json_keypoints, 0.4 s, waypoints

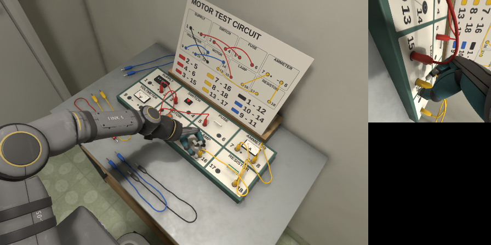R 518 71 56, -7 -72 -69, 100 -1 -9, 12, tips 13 22 104, 13 58 106, 5 36 58. Base. Camera 220 -93 744, 42 33 -84, 67 -74 4
{"arm": {"points": [526.5, 157.5, 139.2, 502.0, 71.5, 57.6, 534.3, 71.2, 54.6], "thumb": [12.9, 21.7, 104.4], "index": [13.0, 57.7, 105.6], "middle": [5.3, 35.8, 57.7]}, "base": [0.0, 0.0, 0.000]}

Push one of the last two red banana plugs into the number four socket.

{"arm": {"points": [530.2, 197.0, 232.9, 505.8, 111.0, 151.2, 537.9, 110.7, 148.3], "thumb": [12.9, 21.3, 104.4], "index": [12.7, 57.2, 105.3], "middle": [5.4, 36.2, 61.6]}, "base": [0.1, 0.0, 0.000]}
